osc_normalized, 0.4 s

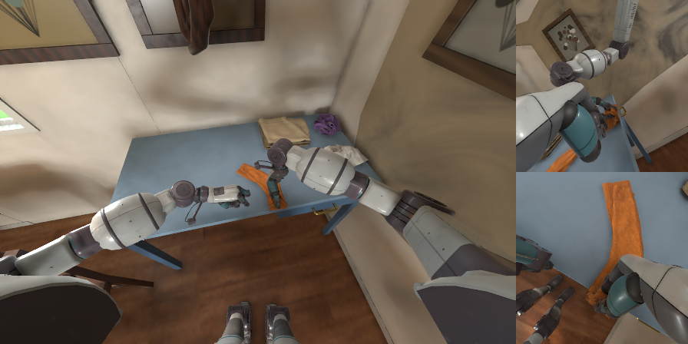R 467 -84 843, -74 -16 -65, 64 14 -76, 0, tips 21 43 155, 30 63 155, 6 62 154. L 450 54 876, 12 -56 -82, -17 80 -57, 0, tips 30 -55 100, 26 -60 154, 8 -55 93. Base. Head 0 52. Camera 101 0 1542, 61 0 -79, 0 -100 0

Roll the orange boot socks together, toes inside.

[0.024, 0.001, 0.003, -0.041, 0.169, 0.010, 1.00, 0.000, 0.000, 0.000, 0.000, 0.000, 0.000, 0.000, 0.000, 0.000, 0.000, 0.000, 0.000, 0.000, 0.000, 0.000, 1.00, 0.000, 0.000, 0.000, 0.000, 0.000, 0.000, 0.000, 0.000, 0.000, 0.000, 0.000, 0.000, 0.000, 0.000]
